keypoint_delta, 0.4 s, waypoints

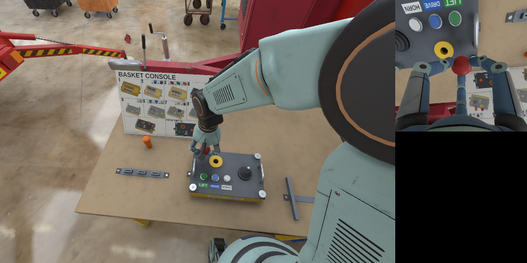R 29 554 307, -1 100 1, -74 -1 67, 32, tips 0 -23 146, 22 13 146, -20 13 146. Base. Camera 701, 0 82 57, 100 0 0

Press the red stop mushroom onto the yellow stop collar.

R544529487494499512510500485t500524488i472484483m528482482 B500500500
